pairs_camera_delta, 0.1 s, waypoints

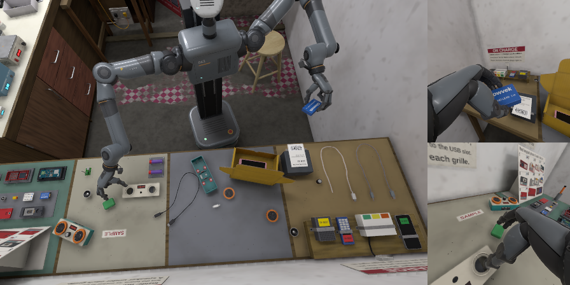R -492 241 1006, 22 68 70, -82 52 -24, 86, tips 17 -5 123, 28 98 125, 6 98 124, -13 41 67. L 451 -169 914, -20 80 57, -66 -54 53, 45, tips 17 -16 123, 26 -77 125, 6 -77 124, -14 -43 56. Base. Camera 1097, -3 -37 -93

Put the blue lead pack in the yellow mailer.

R: position x=-69 y=+32 z=+3 rotation rx=-1.1 ry=+2.1 rz=+2.2 grip=+1 thumb thumb_x=-1 thumb_y=+0 thumb_z=+0 index index_x=+0 index_y=+0 index_z=+0 middle middle_x=+0 middle_y=+0 middle_z=+0 ring ring_x=+0 ring_y=+0 ring_z=-2 | L: position x=+0 y=+0 z=+0 rotation rx=-0.2 ry=+0.6 rz=-0.3 grip=-15 thumb thumb_x=+3 thumb_y=-16 thumb_z=-2 index index_x=-1 index_y=+9 index_z=-1 middle middle_x=+0 middle_y=+7 middle_z=-1 ring ring_x=+0 ring_y=+0 ring_z=+0 | base forward=+0 left=+0 turn_left=+0.0
